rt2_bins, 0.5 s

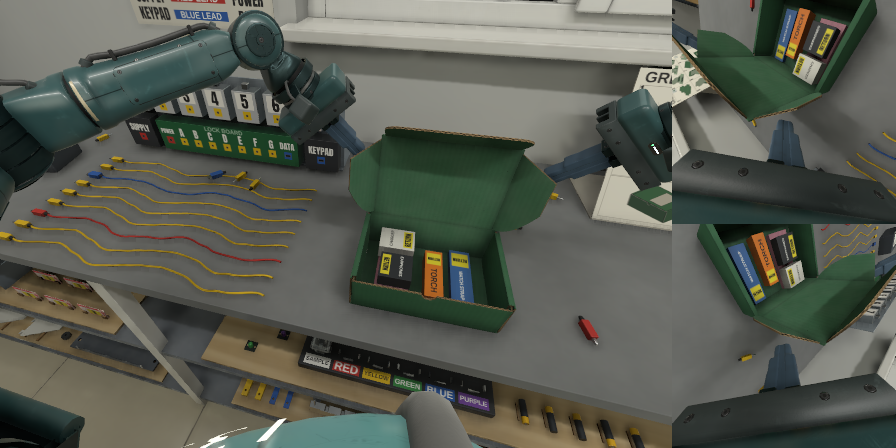R 563 -192 194, 26 61 -75, 7 76 64, 0. L 562 106 196, 26 -61 -75, -11 75 -65, 0. Base. Head 15 43. Camera 110 21 448, 71 19 -68, 26 -97 0

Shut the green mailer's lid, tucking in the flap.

0 129 137 129 128 128 126 255 127 124 129 130 127 130 255 128 128 128 128 128
